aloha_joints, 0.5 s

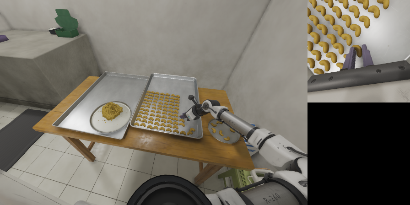R joints 66 90 -105 104 -75 45 -33, 773 -12 18, 27 50 -82, 88 -47 -1, 18. Torso joints 522. Base. Camera 248 25 617, 68 22 -70, 30 -95 0
[1.147, 1.572, -1.830, 1.812, -1.303, 0.781, -0.574, 0.17, 0.522, 0.000, 0.000, 0.000]

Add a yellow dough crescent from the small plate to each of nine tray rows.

[1.180, 1.613, -1.786, 1.847, -1.274, 0.804, -0.556, 0.23, 0.522, 0.000, 0.000, 0.000]
